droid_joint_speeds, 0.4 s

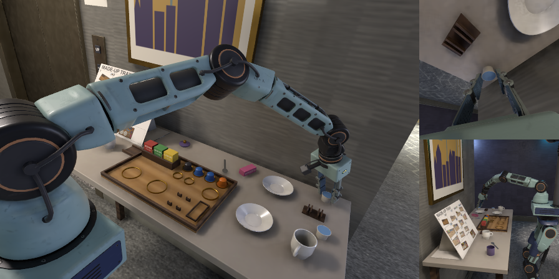R joints 13 74 -41 56 58 41 -30, 696 -397 36, 37 -21 -91, 49 87 0, 38. Torso joints 411. Base. Camera -70 -339 521, 77 43 -46, 53 -84 10

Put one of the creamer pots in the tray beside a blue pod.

[-0.01, -0.04, -0.01, 0.02, -0.02, 0.02, 0.00, 0.77, 0.000, 0.000, 0.000, 0.000]
